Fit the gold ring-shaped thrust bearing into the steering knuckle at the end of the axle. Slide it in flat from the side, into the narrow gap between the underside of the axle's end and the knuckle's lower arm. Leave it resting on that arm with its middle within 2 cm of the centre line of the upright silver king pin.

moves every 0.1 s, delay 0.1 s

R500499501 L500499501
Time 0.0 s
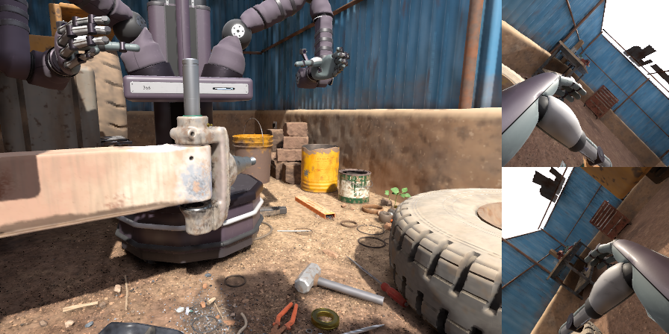C510 R436464409600491497496489401114t515476637i521609641m504609641r487610636l472611618e356398470 L551459507455500411413521544114t515524637i521391641m504391641r487390636l472389618e560382586

Lm500502500
Li498500500m500520499r500512501l500503502
R499499500 Li496500500m500553482r501549491l498528508
L499499500i495500500m502565459r502571464l501567494
Li496500500m503549444r504559438l505575460
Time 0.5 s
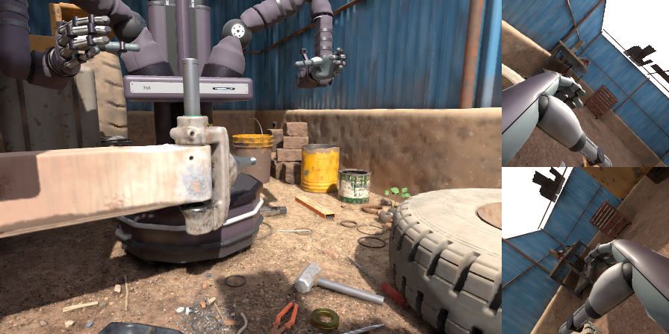C510 R436464409600491497496489401114t515476637i521609641m504609641r487610636l472611618e356398470 L551459507455500411413521544092t515525637i517391641m504444622r489440625l471423626e560382586

Lr502528451l507546439
Lr502506472l504512454
Lm500501495r500500491l502497480
R500499501 Lt500499500i500501500m500500498r500500495l501498494
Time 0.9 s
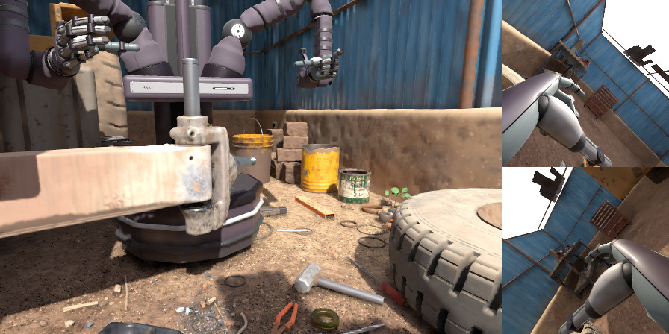C510 R436464409600491497496489401114t515476637i521609641m504609641r487610636l472611618e356398470 L551459506455500411413521544082t515525637i515391641m507465581r491468572l477469565e560382586

L500502499t500489502i500512500
R500498502 L500507496502501499500t500488502i500512500l500500499
R499496503 L499515489504502497500t500492502i500505500
R498493504 L499525482507502495500i500503500
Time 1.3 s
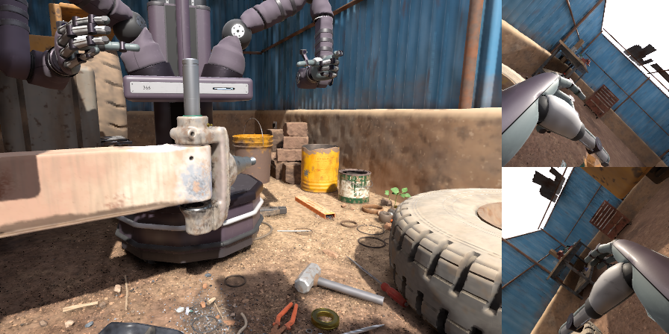C510 R436464409600491497496489401114t515476637i521609641m504609641r487610636l472611618e356397470 L551461505454502411413521545066t515514639i515401641m507465580r491468571l478468563e561383586

R498491506 L499536474510503494500
R498489508 L499545467512504493500
R497488510 L499551463514505492500t500499499
R496486510 L498554460515505491500t500498500i500504500m500500499r500500499
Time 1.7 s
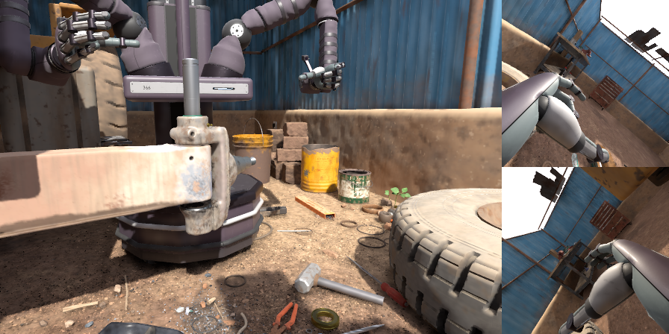C510 R436461411600491497496489401114t515476637i521609641m504609641r487610636l472611618e355394472 L551475495451516414417521551065t515514640i515403641m507465580r491468571l478468563e566390579

R496484512 L498555459516505490500t500493501i500509500m500500496r500499497l500500497
R496482512 L498555459516505490500t499500500i500499500m499500500r500499500l500500501
R496482513 L498555459516504490500t500501499i500496500m500500501r500500501l500500501
R495481514 L498556459515504491500t500503499
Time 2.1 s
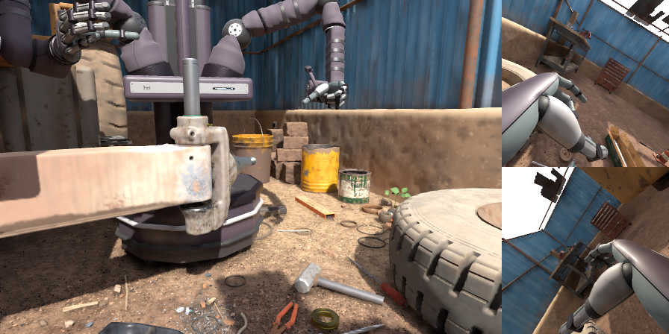C510 R435455415600491497496489401114t515476637i521609641m504609641r487610636l472611618e354389475 L550495482449535422422520560061t515511640i515405641m506465579r491467570l478468563e569400569

R495481515 L498556459515504491500
R496480515 L498556459516505491500
R496479514 L498555458516505490500
R496479514 L498555458516505490500
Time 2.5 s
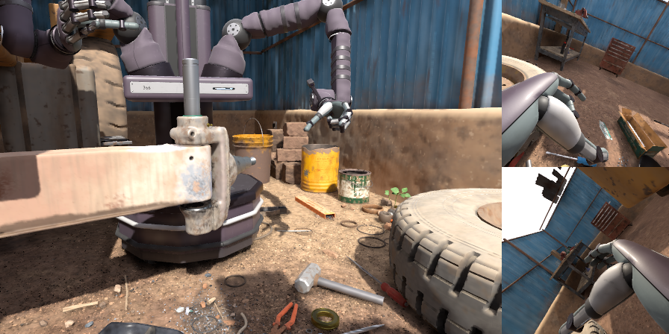C510 R433449420600491497496489401114t515476637i521609641m504609641r487610636l472611618e353382480 L550514469449553432427516567063t515513639i515404641m507465580r491468570l478468563e570409556

R495480515 L498555458515505490500e493531460
R495481514 L497556458515505490500
R495482514 L497556458515504490500
R496483513 L497556458516504490500
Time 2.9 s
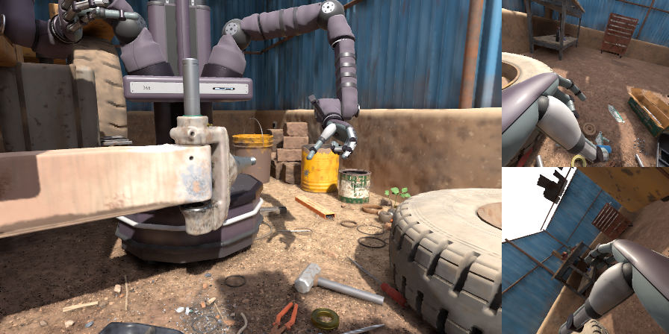C510 R432444423600491497496489401114t515476637i521609641m504609641r487610636l472611618e352377484 L550531457451566444433512573063t515513639i515404641m507465580r491468570l478468563e568417546

R496484512 L497556458516504490500
R497485511 L497556458516505490500
R497487509 L497552460514504491500
R498489508 L498547463513504491500
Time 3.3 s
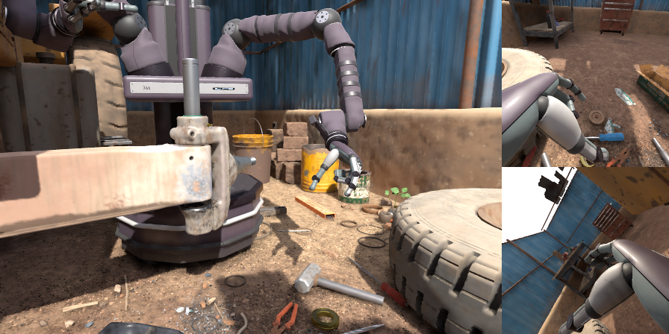C510 R431438427600491497496489401114t515476637i521609641m504609641r487610636l472611618e352371489 L549553443456581461438504579063t515513639i515404641m507465580r491468570l478468563e559432527

R498491506 L499537471510503493500
R498493505 L499526479507502495500
L500516487504501496500
R499497502
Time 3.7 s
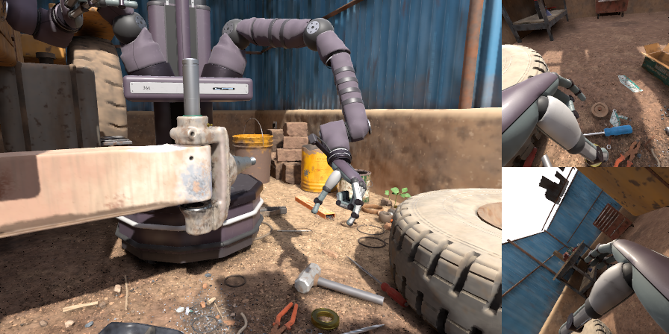C510 R430436429600491497496489401114t515476637i521609641m504609641r487610636l472611618e352369491 L549564435460587470441500581063t515513639i515404641m507465580r491468570l478468563e552440519

hold
hold
hold
hold
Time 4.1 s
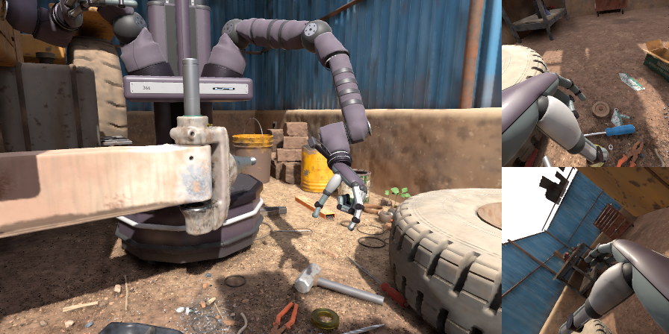C510 R430436429600491497496489401114t515476637i521609641m504609641r487610636l472611618e352369491 L549565435461587471441500581063t515513639i515404641m507465580r491468570l478468563e552441518

hold
hold
R500499501 L500498501
hold
L500498501
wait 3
R500502501 L499502501e501505501
R500507501e500508499 L499507501e501510502
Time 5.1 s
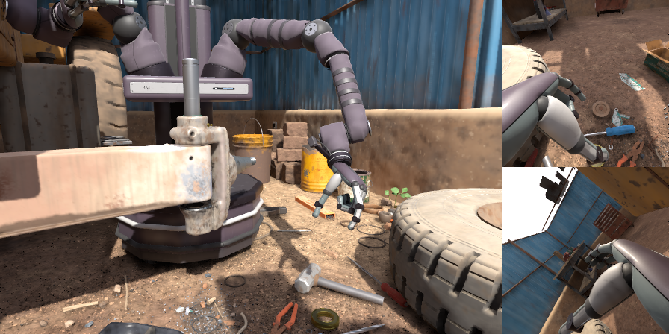C510 R430436429600491497496489401114t515476637i521609641m504609641r487610636l472611618e352369491 L549565435461587471441501581063t515513639i515404641m507465580r491468570l478468563e552441518

R500514501e500515499 L499514501e501517502
R500520501e500522499 L500521500e500523500
R500527501e500528498 L500527500e499528499
R500532501e499533496 L500532500e498534499
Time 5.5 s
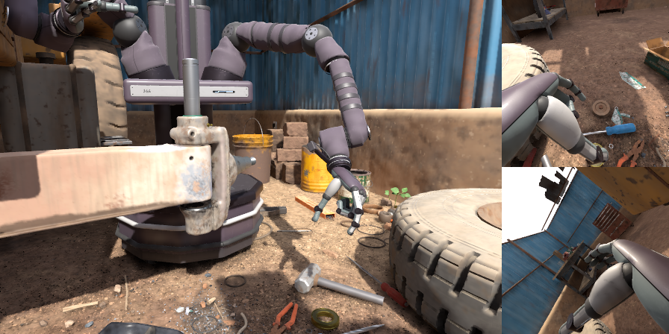C510 R430441429600491497496489401114t515476637i521609641m504609641r487610636l472611618e352375491 L549570435461587471441500581063t515513639i515404641m507465580r491468570l478468563e552447519

R499531501e499532497 L500531500e498532499
R499529501e500530498 L500529500e499530500
R500527501e500528499 L500527500e500528500
R500527501e500528499 L500527500e500528500
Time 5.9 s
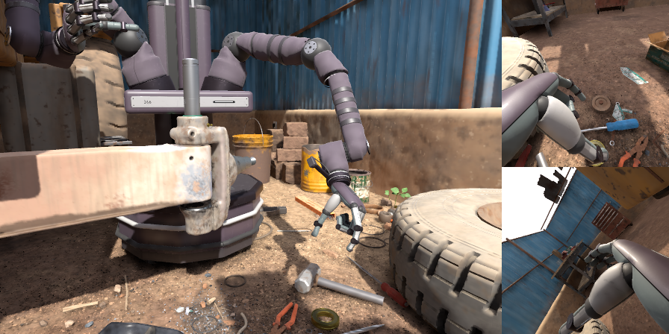C510 R430451429600491497496489401114t515476637i521609641m504609641r487610636l472611618e352385490 L549580435461587471441500581063t515513639i515404641m507465580r491468570l478468563e552458519

R500526500e500528500 L500526501e500527500
R500527500e500528500 L500526501e500527500
R500527500e500529499 L500527500e500528500
R500528501e500529499 L500527500e499529500
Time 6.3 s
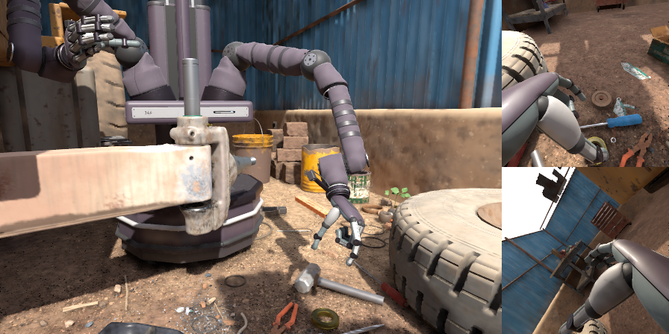C510 R430460429600491497496489401114t515476637i521609641m504609641r487610636l472611618e352394490 L549589435461587471441500581063t515513639i515404641m507465580r491468570l478468563e552467519

R500526501e500528500 L500526500e500528500
R500526501e501528500 L500526501e500527500
R500527501e500529499 L500527500e500529500
R500527501e500528499 L499527500e499528500
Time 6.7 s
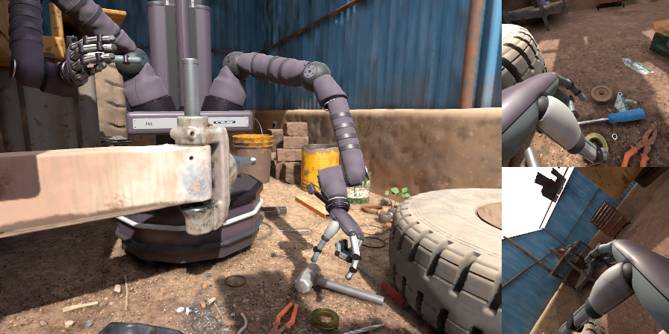C510 R430469429600491497496489401114t515476637i521609641m504609641r487610636l472611618e352403490 L549598435461587471441500581063t515513639i515404641m507465580r491468570l478468563e552476519

R499526501e500527499 L499526500e499527500
R499524501e501526500 L500524500e500525500
R500525500e501526500 L500524500e500526500
R500526500e500528500 L500526500e500527500
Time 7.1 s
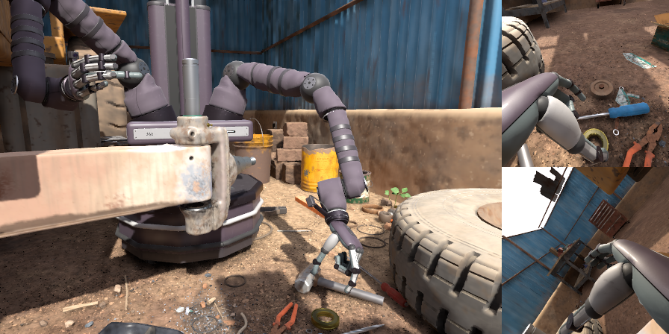C510 R430478429600491497496489401114t515476637i521609641m504609641r487610636l472611618e352412490 L549607435461587471441500581063t515513639i515404641m507465580r491468570l478468563e552484519

R500525500e500527501 L500525501e500526500
R500521501e501524503 L500522501e501523500
R500515501e501518504 L500515500e502517500
hold
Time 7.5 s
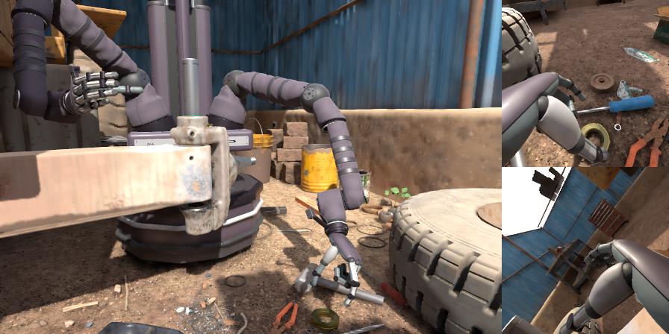C510 R430486429600491497496489401114t515476637i521609641m504609641r487610636l472611618e352420491 L549615435461587471441501581063t515513639i515404641m507465580r491468570l478468563e552492519

hold
hold
hold
L499506502t500495500i500505500
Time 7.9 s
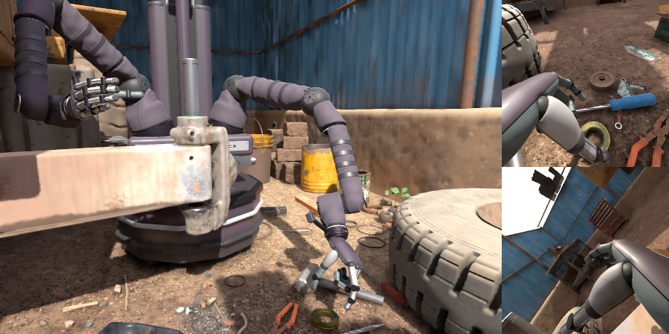C510 R430487429600491497496489401114t515476637i521609641m504609641r487610636l472611618e352421492 L549616435461587471441501581063t515513639i515404641m507465580r491468570l478468563e552493519

L498513504501500500500t500491501i500509500m500500499r500500499l500500499
L497524507t500496500i500504500m500500501r501500500l500500499
L496532508t500489501i500510500m500500499r500500499
L496535507t500502500i500498500m500500501r500500501l500500501
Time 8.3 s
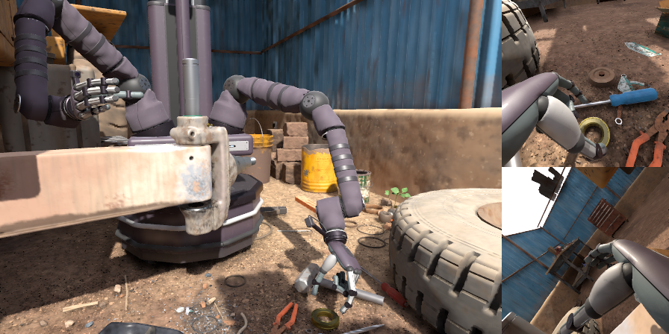C510 R430488429600491497496489401114t515476637i521609641m504609641r487610636l472611618e352421492 L548623437461588472441500581051t515505640i515411641m507465580r492468570l478468562e551498519

L497533505l500500501
L499527503
L499521502
L500513501
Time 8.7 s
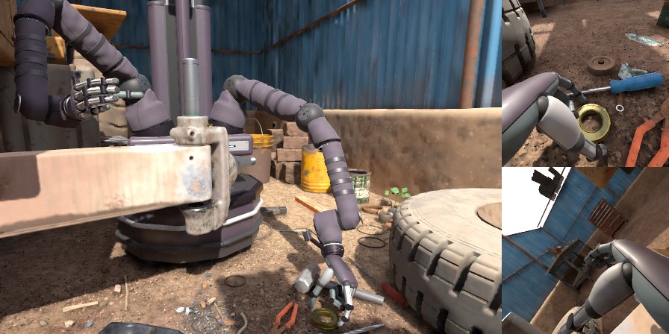C510 R430488429600491497496489401114t515476637i521609641m504609641r487610636l472611618e352421492 L548632438461588472441500581055t515507640i515409641m507465580r491468571l478468563e547507519

hold
L500502500
hold
Li499497500
Lt499499499
Lt499496499i499505500
Lt499495500
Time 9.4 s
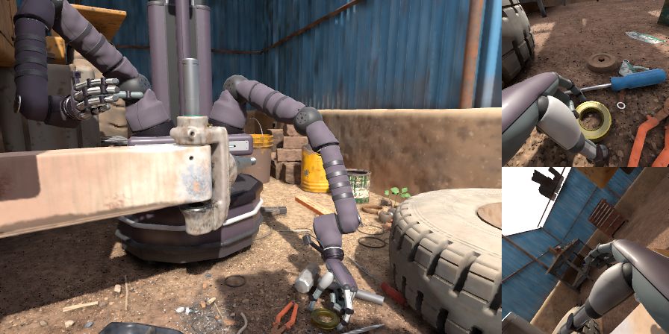C510 R430488429600491497496489401114t515476637i521609641m504609641r487610636l472611618e352421491 L548634438461588471441500581055t516508639i516411640m507465580r491468571l478468563e546509519

Lt499493500
Li499505500
Lt499495500
Lt499495500i499500500
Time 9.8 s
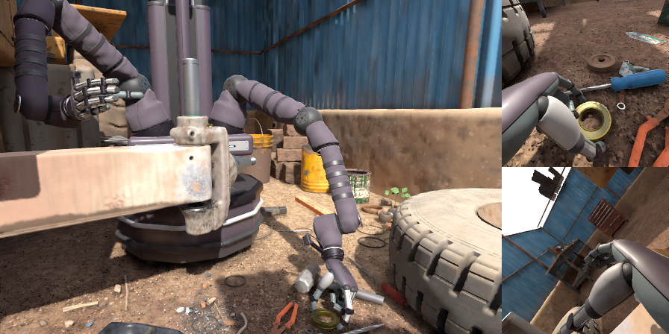C510 R430488429600491497496489401114t515476637i521609641m504609641r487610636l472611618e352421491 L548634437461588471441500581048t516501639i515411640m507465580r491468571l478468563e546509518

Lt499500500i500501500
Lt500487501i501515499m500500498r500500498l500500498
Lt500473499i501529496m500500496r500500496l500500497
Lt501463496i502537491
L499499501t501463496i502533492m500500496r500500496l500500497
L499494501t501462495i502535491m500500496r500499496l500499497
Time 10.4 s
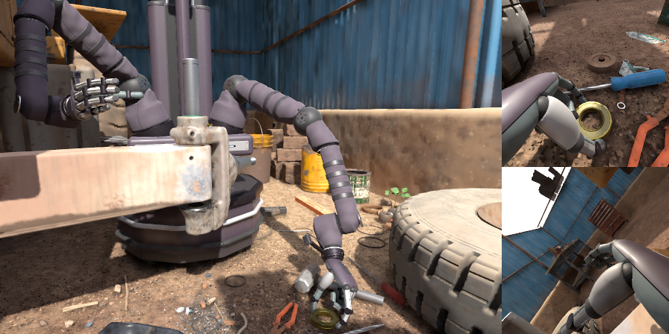C510 R430488429600491497496489401114t515476637i521609641m504609641r487610636l472611618e352421491 L548634438461588471441500581043t516499640i516417640m507465576r491468567l478468560e546508518

L499484500500501501500i502536491m500500496l500499497
L499469499500503501500m500500496r500499497l500499497
L496455498500507501500m500500496r500499497l500499497
L488444497500512502500
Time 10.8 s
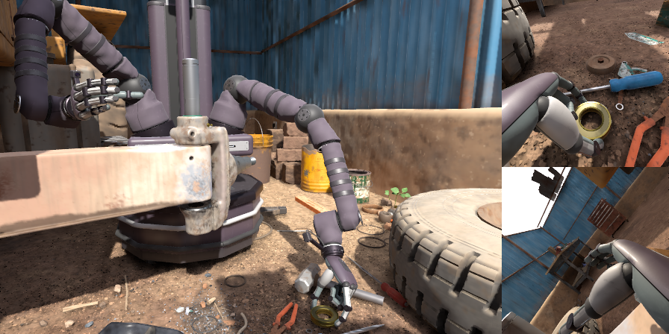C510 R430488429600491497496489401114t515476637i521609641m504609641r487610636l472611618e352421492 L547628438460587472442499582042t514498640i515417640m507465571r491467563l478467556e549501518

L479442496500517503500i502537490m500499496r500499497l500499497
L472446495501521504500
L466452495501523505500t504463495r500499498l499499498
L464458495501524505500m500498499r500498498l499499499
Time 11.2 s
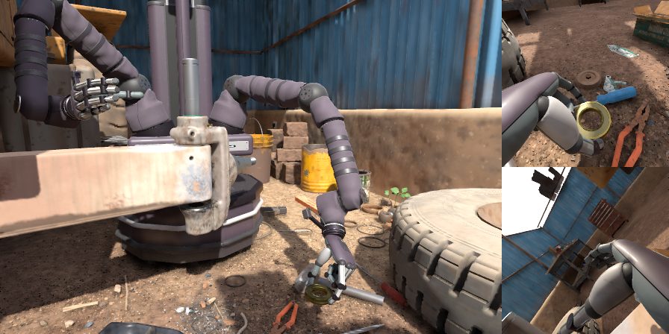C510 R430488429600491497496489401114t515476637i521609641m504609641r487610636l472611618e352421491 L540611436453586480458498591043t514498640i514417640m507464567r491465559l478466553e547484511

L463460495501524505500
L462462494501524505500
L462462493501524505500
L462463493501524505500
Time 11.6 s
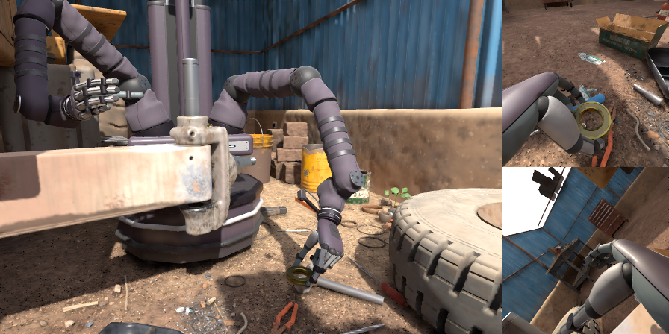C510 R430488429600491497496489401114t515476637i521609641m504609641r487610636l472611618e352421491 L528598435445583495484496599044t515498640i514417640m507462566r491464557l477465552e539474504

L462463493501524504500
L462463493501524504500
L462463493501524504500
L461463494501524505500t502463494l500499500e472491485
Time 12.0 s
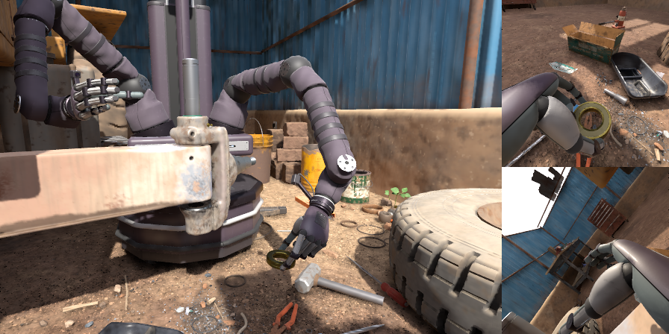C510 R430488429600491497496489401114t515476637i521609641m504609641r487610636l472611618e352421492 L515587433442581511511495599044t516498640i514417640m507462566r491464557l477465552e530468499

L461463493501523505500
L460463494500523505500
R500500501 L460463493500523505500
L459464493500524505500
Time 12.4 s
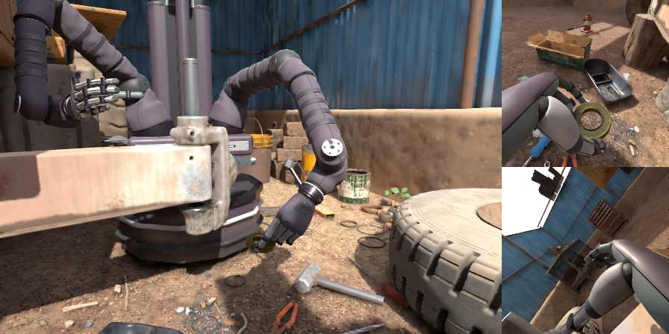C510 R430488429600491497496489401114t515476637i521609641m504609641r487610636l472611618e352421492 L504576432443578525534495594043t515498640i514416640m507462566r491464557l477464552e524466496

L458466493501524505500
L456469494501524504500
L458473495501522504500
L460477496500520504500
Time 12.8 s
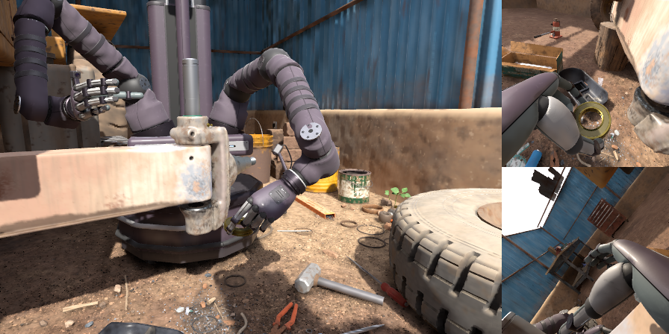C510 R430488429600491497496489401114t515476637i521609641m504609641r487610636l472611618e352421491 L489564430448575542561497580043t515498640i514416640m507462566r491464557l477464552e513467491

L468482496500516503500t501464495
L476488497500511503500
L485492499500507502500
hold
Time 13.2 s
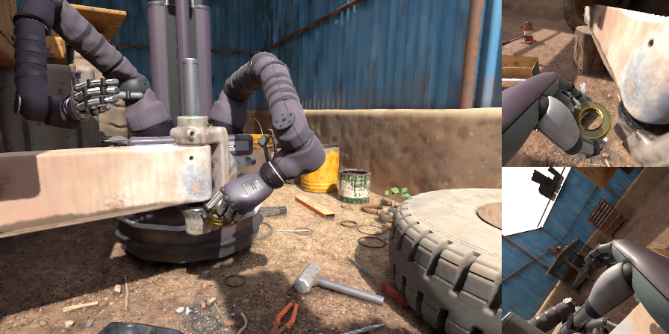C510 R430488429600491497496489401114t515476637i521609641m504609641r487610636l472611618e352421491 L479559429454573550574500568044t514498640i514416640m507462566r491464557l477464552e507471489

L497497500
hold
hold
hold
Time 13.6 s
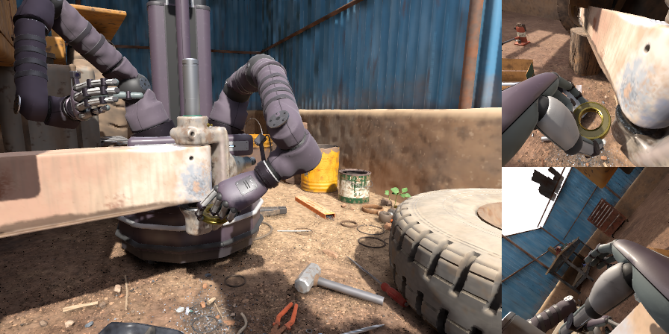C510 R430488429600491497496489401114t515476637i521609641m504609641r487610636l472611618e352421491 L478558429455573551575500566044t514498640i514416640m507462566r491464557l477464552e507471489

L499499502501500500500
L498499503501500501500
L497499506502500502500
L496499508503500503500
L495499510504500503500
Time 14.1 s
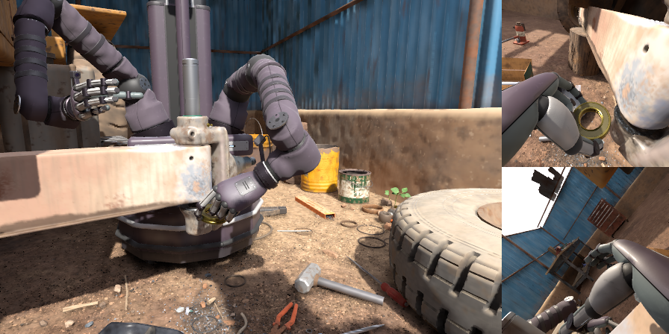C510 R430488429600491497496489401114t515476637i521609641m504609641r487610636l472611618e352421491 L477559431453571553575500566044t514498640i514416640m507462566r491464557l477464552e507471489

L494499510504500503500
L495499508503500503500
L496499506502500502500
L497500505
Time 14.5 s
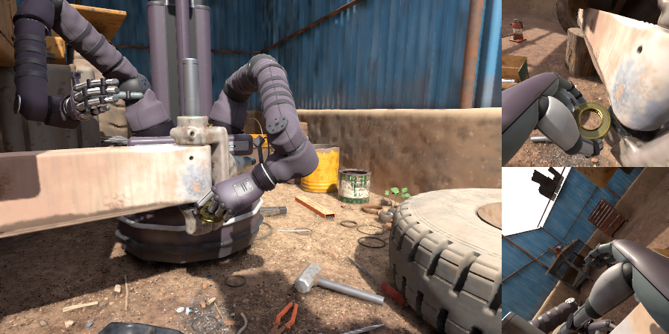C510 R430488429600491497496489401114t515476637i521609641m504609641r487610636l472611618e352421491 L475559433451567556575500566044t514498640i514416640m507462566r491464557l477464552e508471489

L497500504
L498501503
L499501502
L499501502498500499500
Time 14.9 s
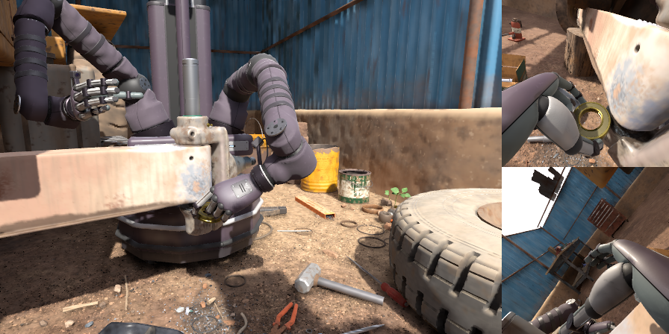C510 R430488429600491497496489401114t515476637i521609641m504609641r487610636l472611618e352421491 L474559434451567556575500566044t514498640i514416640m507462566r491464557l477464552e507470489

L499499502496500497500e496489500
L499497502493500494500
L499495502491500492500
L500493503490500491500
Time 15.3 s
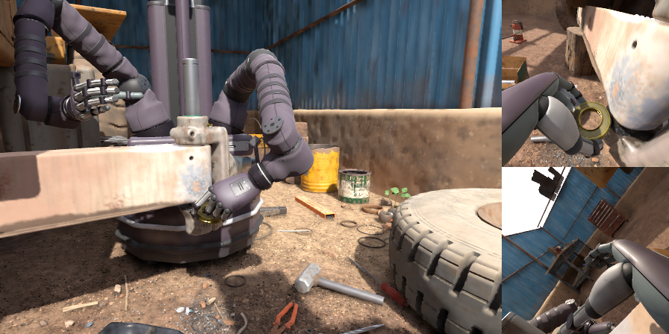C510 R430488429600491497496489401114t515476637i521609641m504609641r487610636l472611618e352421492 L474559435455573552575500566043t514498640i514416640m507462566r491464557l477464552e506465490

L500492504489500491500
L502493505491500492500
L503495505493500494500
L505496506495500496500
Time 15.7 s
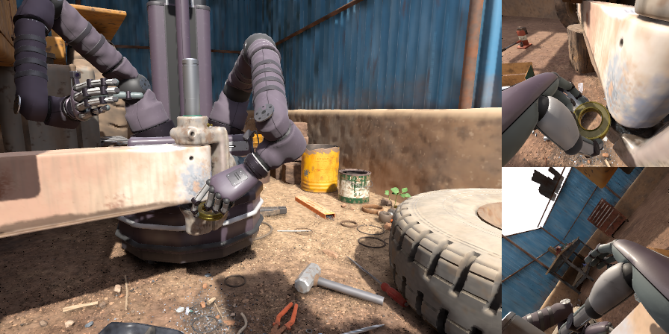C510 R430488429600491497496489401114t515476637i521609641m504609641r487610636l472611618e352421491 L474558435462581544575500566043t514498640i514416640m507462566r491464557l477464552e505454492

L505497506496501497500
L504497507496501497500
L503497507495500496500
L501496507495500495500
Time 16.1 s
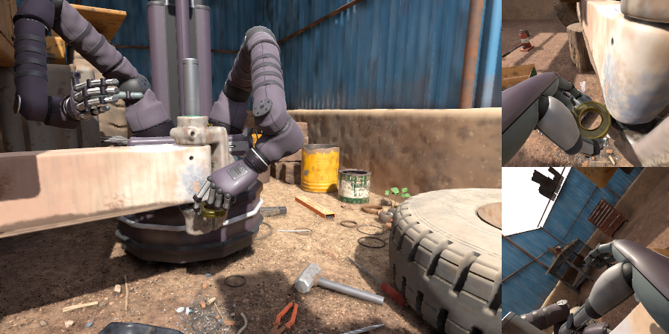C510 R430488429600491497496489401114t515476637i521609641m504609641r487610636l472611618e352421491 L475557437465585540575500566043t514498640i514416640m507462566r491464557l477464552e505450493

L499496506495500495500
L497497505496501496500
L495497504
L492498504500500500500
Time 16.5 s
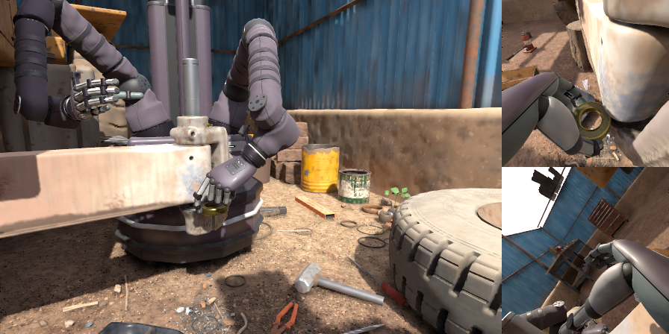C510 R430488429600491497496489401114t515476637i521609641m504609641r487610636l472611618e352421491 L475557438469588536575500566044t514498640i514416640m507462566r491464557l477464552e504445495

L491499504501500501500
L491499505t504464495
L492499506
L494499505
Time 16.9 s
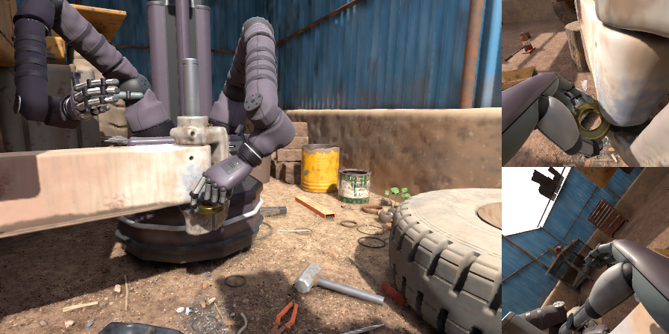C510 R430488429600491497496489401114t515476637i521609641m504609641r487610636l472611618e352421491 L473556439469588536575500566044t514498640i514416640m507462566r491464557l477464552e503444495

hold
hold
L499499501
hold
hold
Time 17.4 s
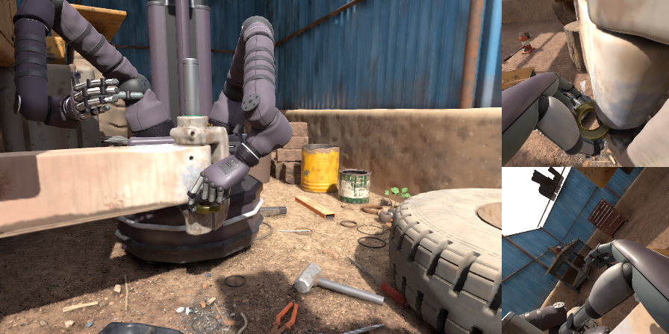C510 R430488429600491497496489401114t515476637i521609641m504609641r487610636l472611618e352421492 L471556440468588536575500566044t515498640i514417640m507462566r491464557l477464552e503444495

L500500501t501481499i502519497
Lt499500500i500500501
Lt500502500i500498500
Lt500504500i499496500
Lt501507500i500494500m500501503r500502503l500501502
